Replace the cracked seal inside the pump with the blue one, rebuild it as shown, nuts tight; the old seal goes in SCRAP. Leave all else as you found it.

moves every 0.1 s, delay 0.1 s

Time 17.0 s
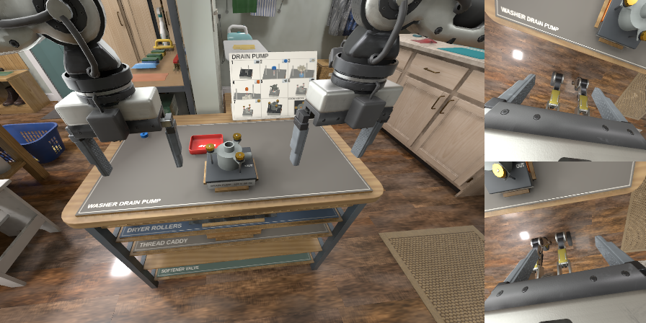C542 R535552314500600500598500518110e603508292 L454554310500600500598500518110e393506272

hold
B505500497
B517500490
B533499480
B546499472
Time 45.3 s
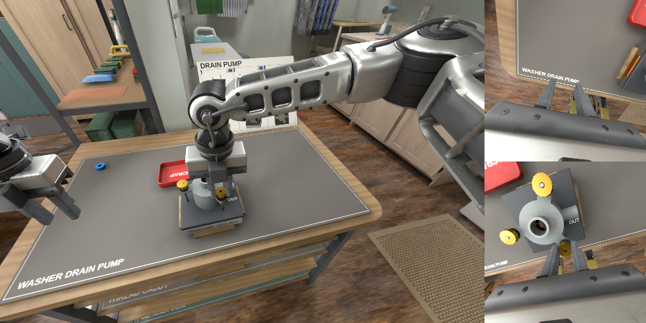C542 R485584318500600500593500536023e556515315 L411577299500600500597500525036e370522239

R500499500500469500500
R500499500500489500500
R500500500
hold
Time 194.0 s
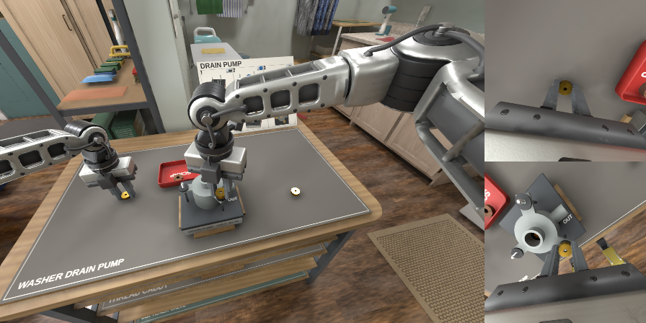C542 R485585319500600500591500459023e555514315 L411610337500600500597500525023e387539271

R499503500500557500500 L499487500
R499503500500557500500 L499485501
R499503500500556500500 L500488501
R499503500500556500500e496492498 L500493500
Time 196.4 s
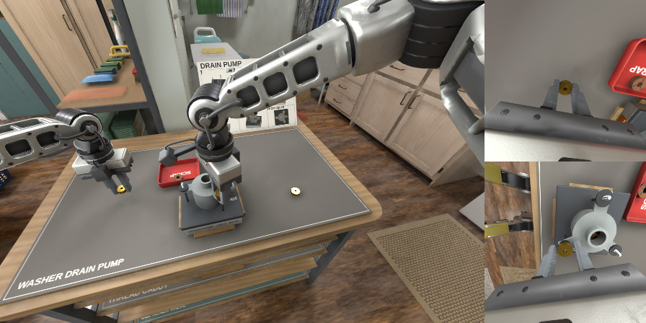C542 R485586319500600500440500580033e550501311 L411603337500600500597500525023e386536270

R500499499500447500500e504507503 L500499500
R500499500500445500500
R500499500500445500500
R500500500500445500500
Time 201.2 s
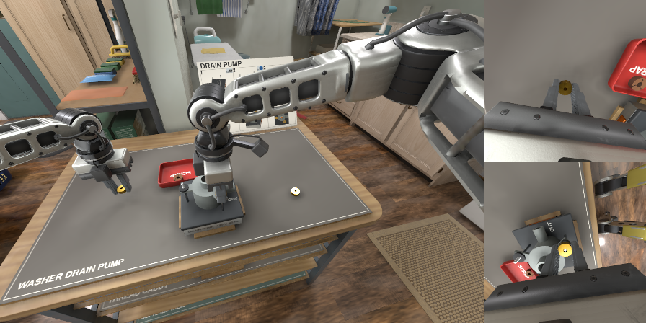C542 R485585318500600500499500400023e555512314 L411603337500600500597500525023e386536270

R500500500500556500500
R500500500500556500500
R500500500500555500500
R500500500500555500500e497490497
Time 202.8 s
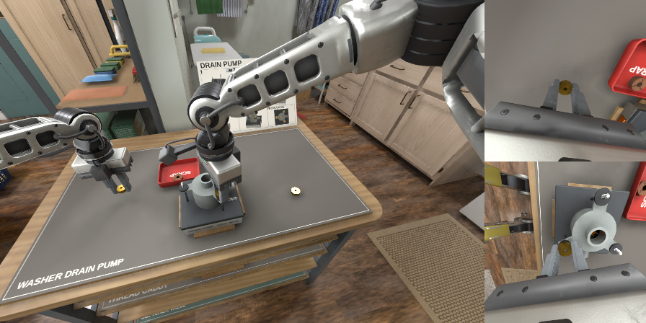C542 R485585318500600500448500585023e550499310 L411603337500600500597500525023e386535270

R500500500500492500500
R500500500500474500500
R500500500500456500500
R500500500500447500500
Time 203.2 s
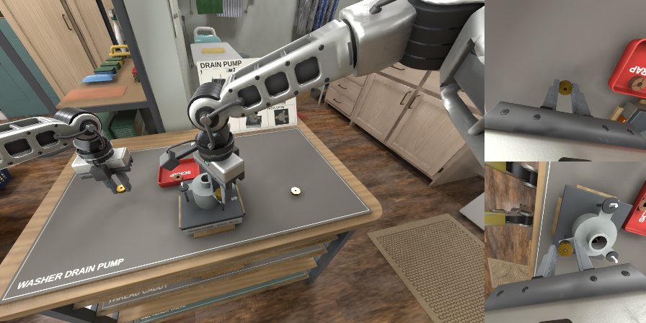C542 R485585318500600500421500561033e551501311 L411603337500600500597500525023e386535270

R500500500500445500500
R500500500500445500500
R500500500500445500500
R500500500500444500500e502506502
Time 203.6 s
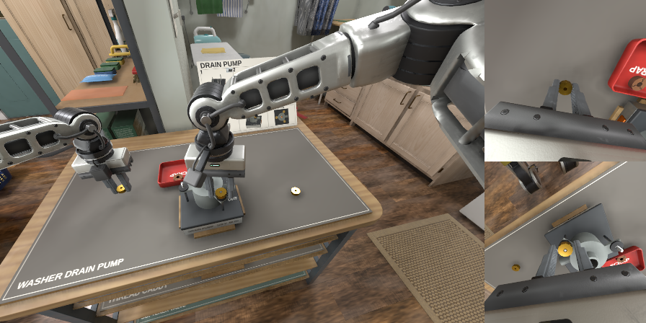C542 R485585318500600499401500483033e553506313 L411603337500600500597500525023e386535270

R500500500501444500500
R500500500500445500500
R500501500500445500500
R500500501500445500500
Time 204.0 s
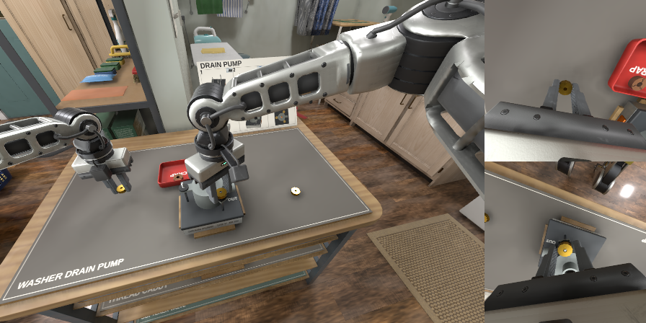C542 R485585318500600500446500416033e554510314 L411603337500600500597500525023e386535270

R500500500500445500500
R500500500500445500500e502505501
R500500500500445500500
R500500500500445500500
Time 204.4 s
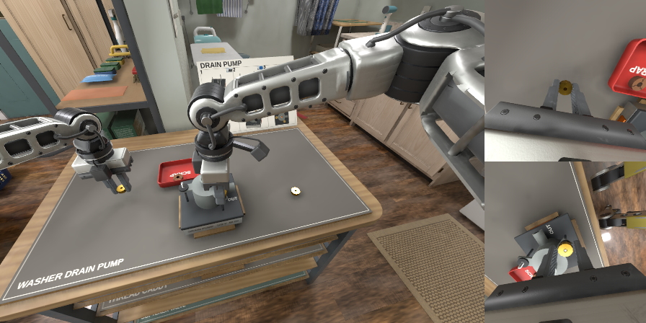C542 R485585319500600500526500403033e555512314 L411603337500600500597500525023e386535270

R500500500500445500500
R500500500500445500500
R500500500500445500500e500504501
R500500500500445500500
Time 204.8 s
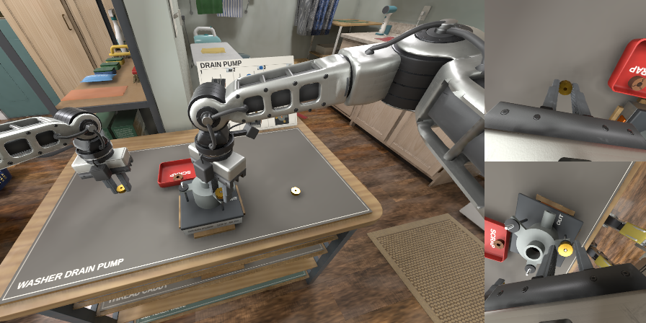C542 R485585319500600500588500453033e556515315 L411603337500600500597500525023e386535270

R500500500500445500500
R500501500500445499500
R500500500500445499500
R500500500500445500500e500501500
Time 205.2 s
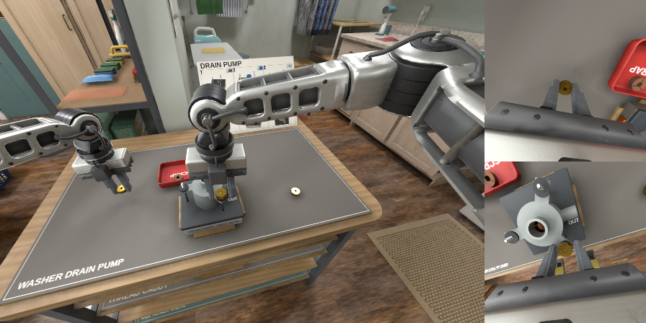C542 R485585319500600500594500534033e556518315 L411603337500600500597500525023e386535270

R500500500500445500500
R500500500500445500500
R500500500499448500500
R500500500500467500500
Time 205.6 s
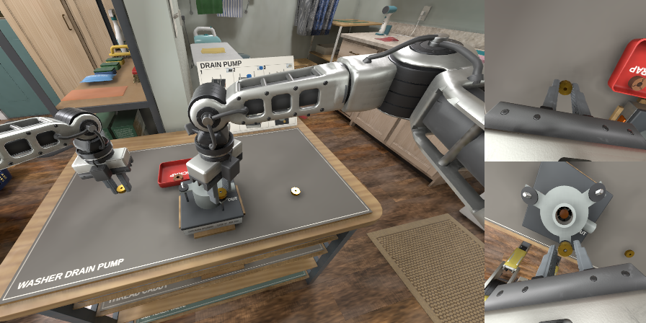C542 R485585319500600500541500591033e557519315 L411603337500600500597500525023e386535270

hold
hold
hold
R500500500500500500467
hold
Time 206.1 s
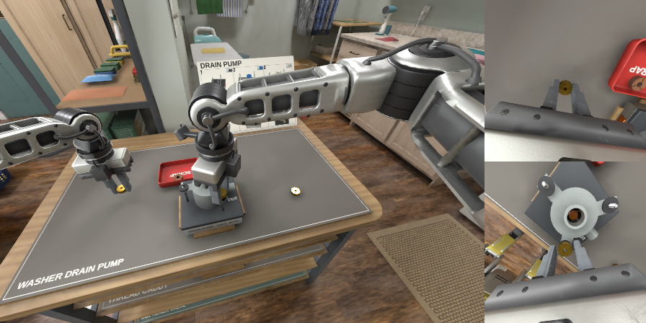C542 R485585319500600500531500595033e557519315 L411603337500600500597500525023e386535270

hold
hold
R500500500500513500500
R500500500500535500500
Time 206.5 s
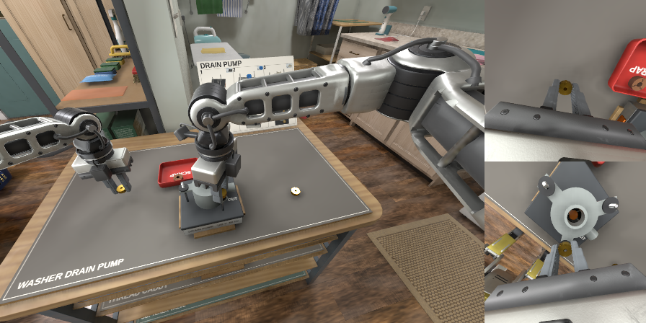C542 R485585318500600500533500594024e557519315 L411603337500600500597500525023e386535270

R500500500500550500500e499493499
R500500500500554500500
R500500500500555500500
R500500500500556500500
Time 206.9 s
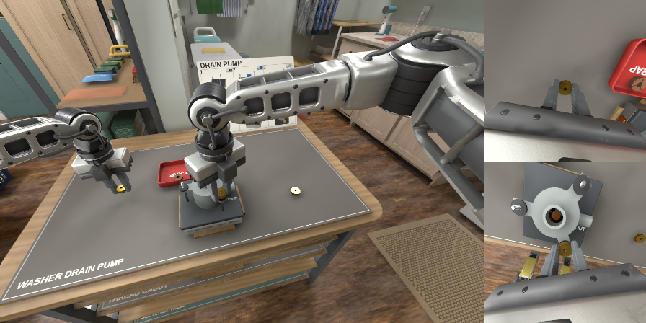C542 R485585319500600500588500548024e556517315 L411603337500600500597500525023e386535270

R500500500500556500500
R500500500500556500500
R500500500500556500500e499493499
R500500500500555500500
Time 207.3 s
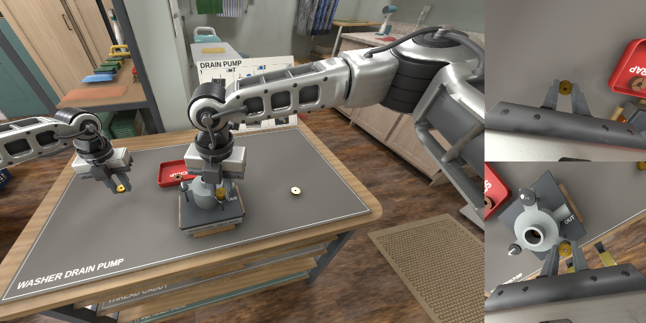C542 R485585319500600500594500467024e556515315 L411603337500600500597500525023e386535270

R500500500500555500500
R500500500500556500500
R500500500500556500500e499494499
R500500500500556500500
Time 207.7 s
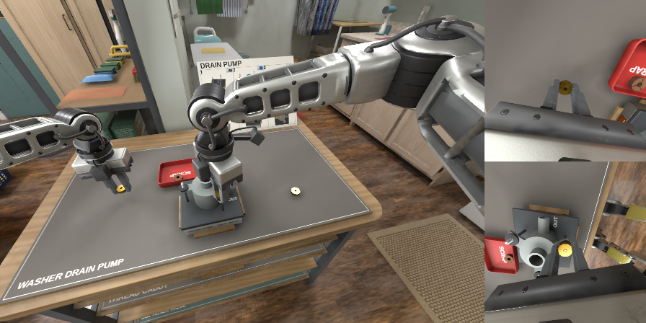C542 R485585319500600500539500408024e555513315 L411603337500600500597500525023e386535270

R500500500500556500500
R500500500500555500500e498492498
R500500500500555500500
R500500500500556500500
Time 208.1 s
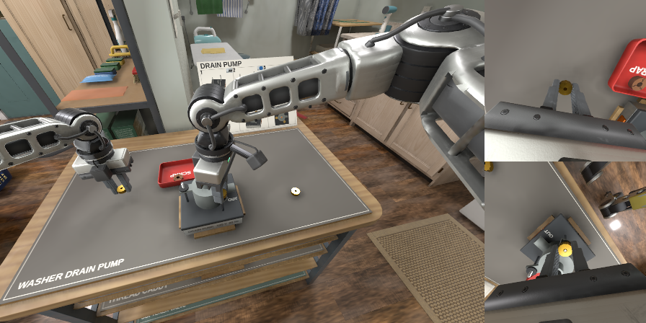C542 R485585318500600500459500409024e554510314 L411603337500600500597500525023e386535270

R500500500500556500500
R500500500500556500500e497490497
R500500500500556500500
R500500500501555500500
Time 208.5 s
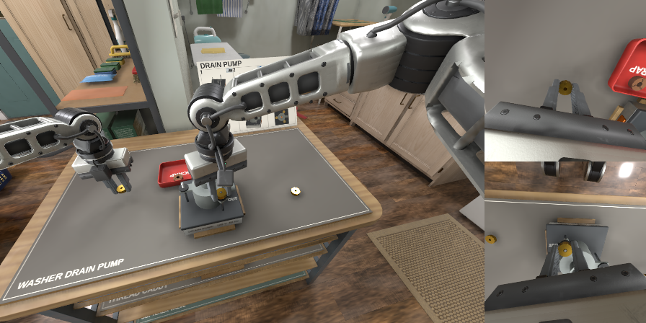C542 R485585318500600500405500470024e553506313 L411603337500600500597500525023e386535270

R500500500501555500500
R500500500500556500500
R500500500500556500500
R500500500500555500500e494488496
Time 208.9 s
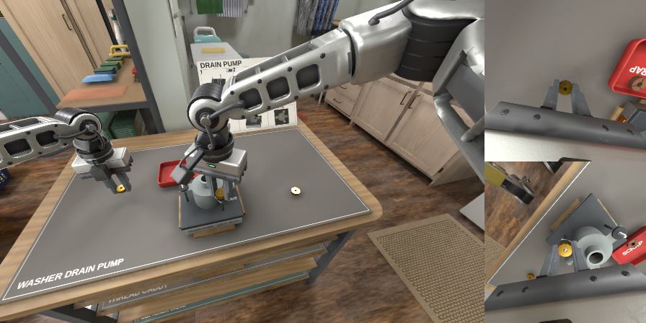C542 R485585318500600500414500550024e552502312 L411603337500600500597500525023e386535270

R500500500500543500500
R500500500500521500500
hold
hold
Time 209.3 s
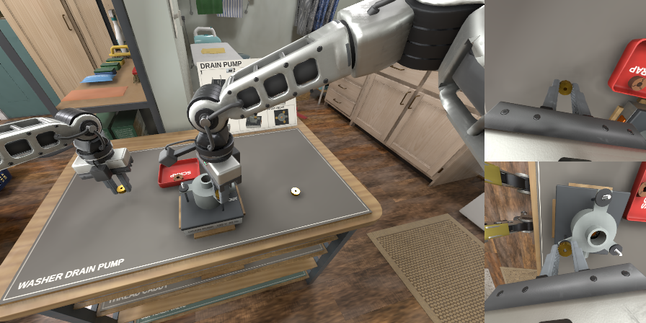C542 R485585318500600500448500585024e550500311 L411603337500600500597500525023e386535270

R500500500500498500510
R500500500500493500500
R500500500500476500500
R500500500500458500500
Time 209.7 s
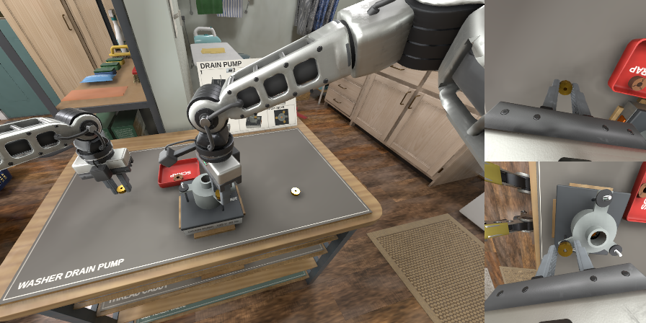C542 R485585318500600500440500580034e551501311 L411603337500600500597500525023e386535270

R501500500500450500500
R500500500500449500500
R500500500500449500500
R500500501500450500500
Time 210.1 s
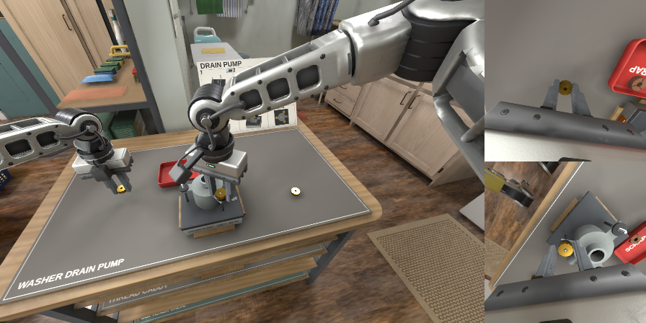C542 R485585318500600500402500519034e553506313 L411603337500600500597500525023e386535270

R500500500500449500500
R500500500500449500500e501505501
R500501500500449500500
R500500500500449500500
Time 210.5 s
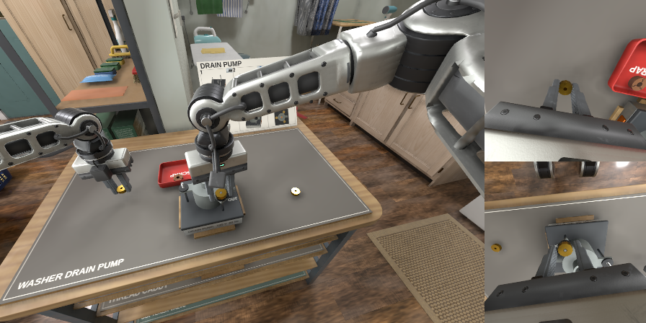C542 R485585319500600500416500446034e554508313 L411603337500600500597500525023e386535270

R500500500500449500500
R500500500500449500500
R500500500500449500500
R500500500500449500500e501504501
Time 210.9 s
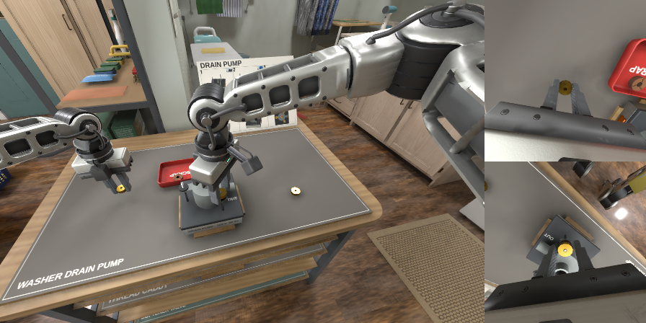C542 R485585318500600500477500403034e555512314 L411603337500600500597500525023e386535270

R500500500500449500500
R500500500500449500500
R500500500500449500500
R500500500500449500500
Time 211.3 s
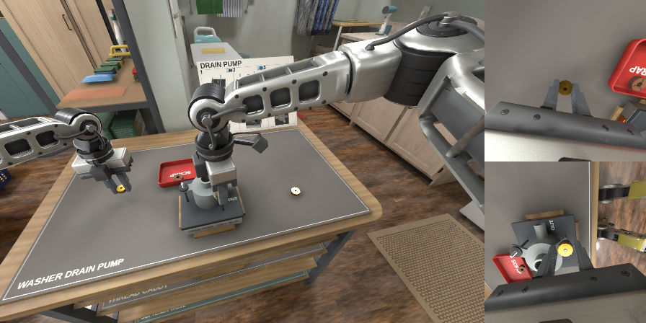C542 R485585319500600500551500414034e556514315 L411603337500600500597500525023e386535270

R500500500500449500500
R500500500500449500500e500501500
R500500500500449500500
R500500500500449500500
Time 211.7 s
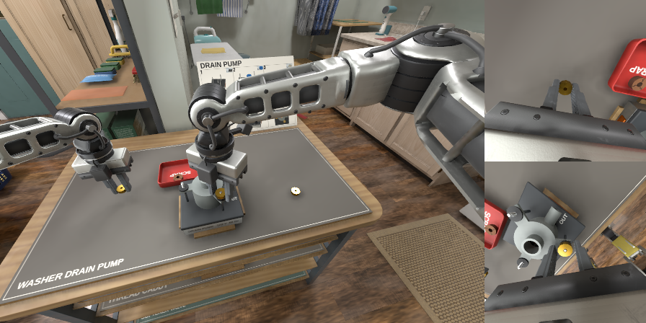C542 R485585319500600500596500473034e556515315 L411603337500600500597500525023e386535270

R500500500500449500500
R500500500500453500500
R500500500500471499500
R500500500500489499500
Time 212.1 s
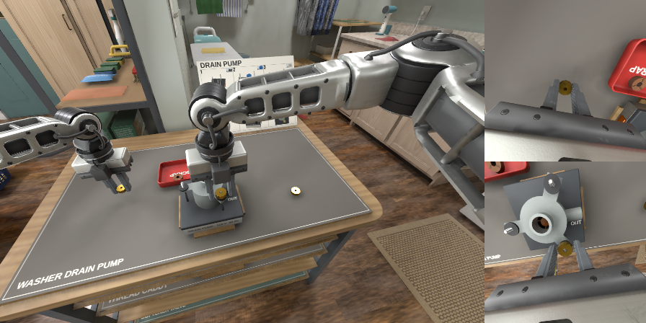C542 R485585319500600500591500542034e556518315 L411603337500600500597500525023e386535270

R500500500500498500500
hold
hold
R500500500500501500466
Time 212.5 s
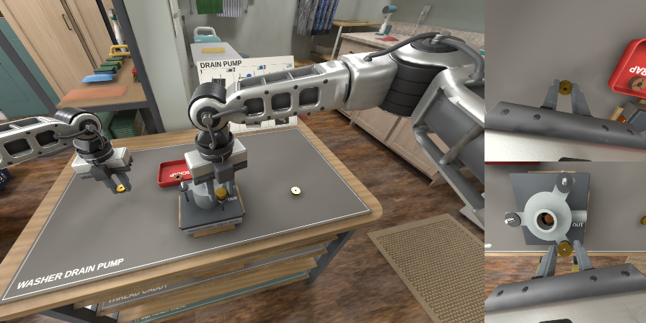C542 R485585319500600500589500545034e556518315 L411603337500600500597500525023e386535270

hold
R500500500
hold
R500500500500503500500
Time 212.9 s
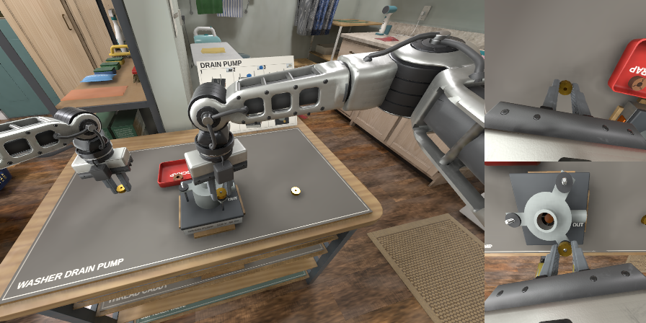C542 R485585319500600500589500545024e556518315 L411603337500600500597500525023e386535270

R500500500500522500500
R500500500500542500500e499493499
R500500500500551500500
R500500500500553500500
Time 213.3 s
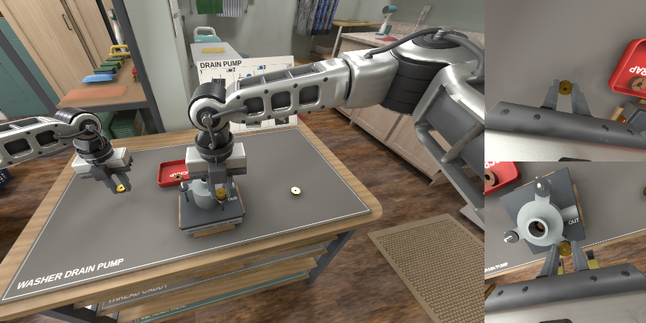C542 R485585319500600500600500495024e556516315 L411603337500600500597500525023e386535270

R500500500500553500500
R500500500500553500500
R500500500500553500500
R500500500500553500500e498493499
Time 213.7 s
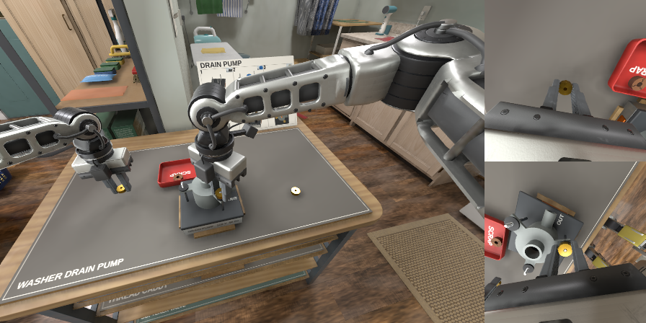C542 R485585319500600500566500425024e556515315 L411603337500600500597500525023e386535270

R500500500500553500500
R500500500500553500500
R500500500500554500500
R500500500500554500500
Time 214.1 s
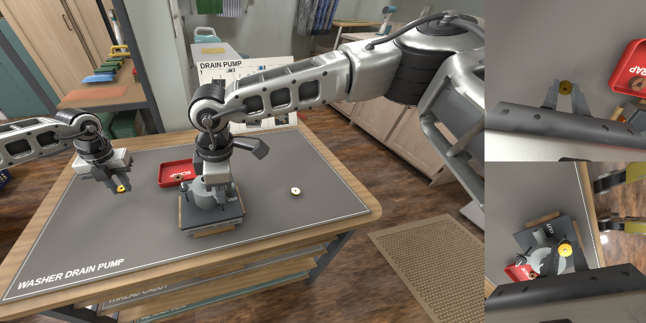C542 R485585318500600500492500400024e555512314 L411603337500600500597500525023e386535270

R500500500500553500500e497491498
R500500500500553500500
R500500500500553500500
R500500500500549500500
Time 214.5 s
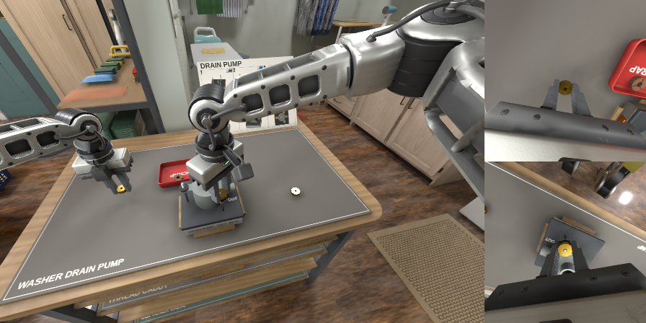C542 R485585318500600500423500436024e554509314 L411603337500600500597500525023e386535270

R500500500500531500500
R500500500500512500500
hold
hold
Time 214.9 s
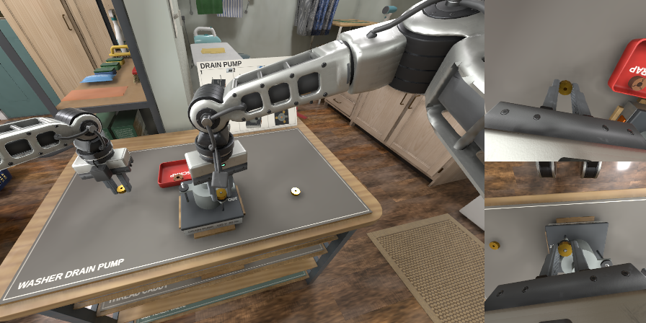C542 R485585318500600500409500460024e554508313 L411603337500600500597500525023e386535270

hold
hold
hold
R500500500500500500512
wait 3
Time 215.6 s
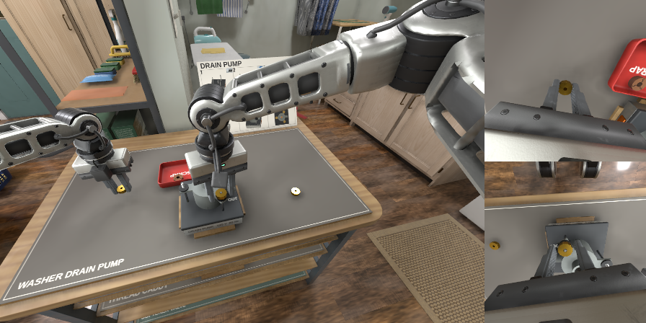C542 R485585318500600500409500460036e554508313 L411603337500600500597500525023e386535270

hold
R500497500
R500492500
R501485501500498500500 L500496500
R502481501500496500500 L501490499
R507484503500488500500 L504478499500494500500
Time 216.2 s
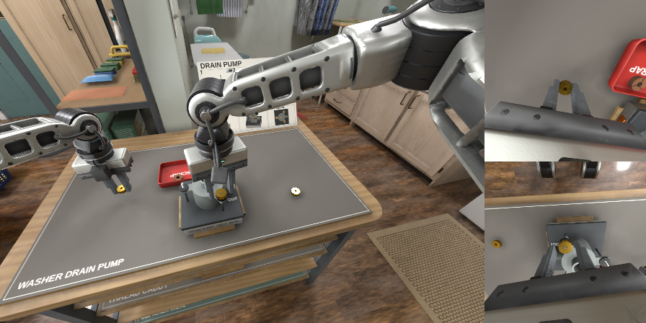C542 R486581319500600500409500458036e555506313 L411602337500600500597500525023e386535270

R514490505500478500500 L508467498500487500500
R522495509500465500500 L517461497500474500500
R528498511500455500500e527504497 L526461494500458500500
R531500513500450500500 L532467493500448500500
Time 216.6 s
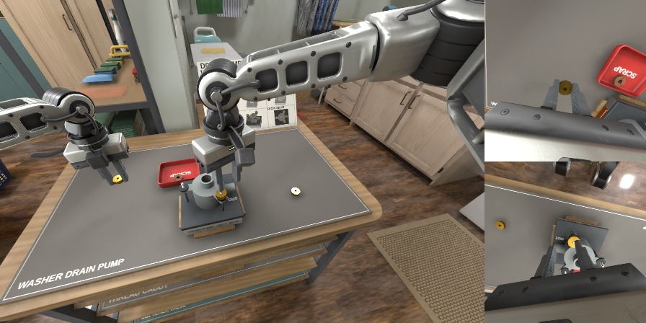C542 R493577322500600500433500425036e564507312 L416588336500600500585500553023e386529270

R532501513500448500500 L534476492500445500500e507486507
R532502513500448499500 L534483493500445499500
R531503513500448500500 L534488493500445499500
R531505513500448500500e526509493 L533491493500444499500
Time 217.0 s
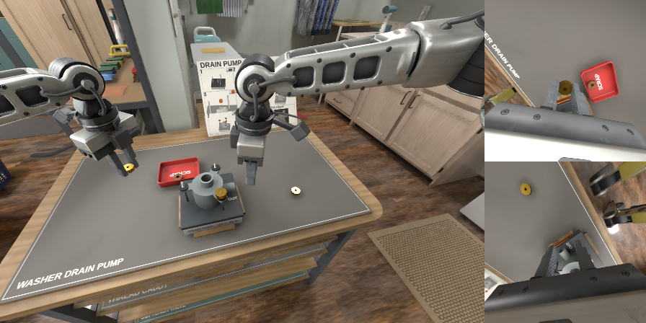C542 R506577327500600500504500400036e577511310 L431577332500600500520500598023e389523274

R532507512500448500500e525509492 L533493492500444500500
R532508513500448499500e524509491 L534495492500444500500
R533511513500447499500e521509491 L535498492500443499500
R533515514500446500500 L534499493500443499500
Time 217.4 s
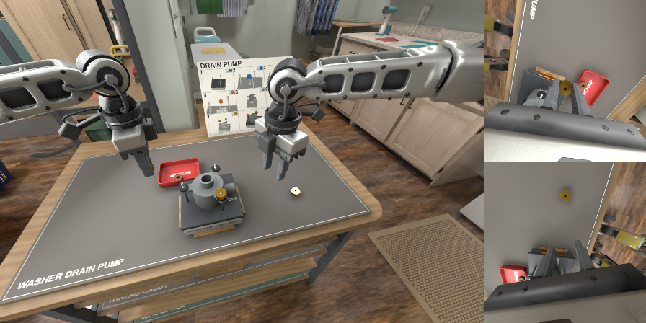C542 R520580333500600500573500432036e588515306 L445575329500600500441499581023e395522279

R533520513500445500500 L533499493500445500500
R530527513500449500500 L529502494499452500500
R525534511500458500500 L521507495500464499500
R518535507500469500500 L513511497500477499500
